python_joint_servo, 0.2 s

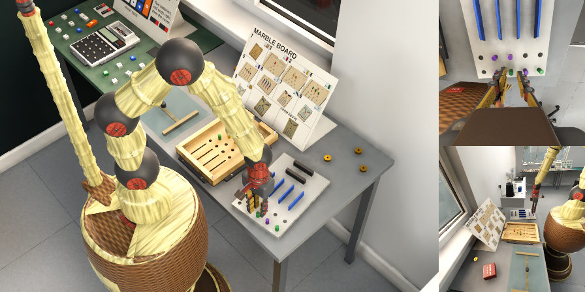R joints 40 -3 42 121 0 20 -42, 298 -221 61, 0 -1 -100, 5 -100 1, 25. Torso joints 160. Camera -386 -840 1499, 42 48 -77, 71 -70 -5
arm.servo_j([0.692, -0.050, 0.730, 2.108, -0.002, 0.345, -0.738])
arm.gripper.move(0.025)
torso.move(0.160)

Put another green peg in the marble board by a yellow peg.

arm.servo_j([0.691, -0.020, 0.756, 2.093, -0.005, 0.307, -0.735])
arm.gripper.move(0.000)
